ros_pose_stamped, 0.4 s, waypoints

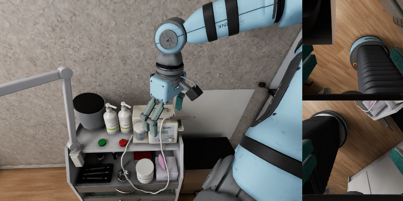R 262 -322 1142, 0 0 -100, 0 -100 0, 120. L 553 212 985, 0 0 -100, 0 -100 0, 120. Camera 80 -64 1442, 55 -59 -59, -73 -68 0
right_pose: {position: {x: 0.2622, y: -0.3217, z: 1.1423}, orientation: {x: -1.000, y: 0.000, z: 0.000, w: 0.001}}
right_gripper: {position: 0.1200}
left_pose: {position: {x: 0.5526, y: 0.2120, z: 0.9845}, orientation: {x: -1.000, y: 0.000, z: 0.000, w: 0.000}}
left_gripper: {position: 0.1200}

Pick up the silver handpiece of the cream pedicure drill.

right_pose: {position: {x: 0.2775, y: -0.3188, z: 1.1362}, orientation: {x: -1.000, y: 0.018, z: -0.004, w: 0.016}}
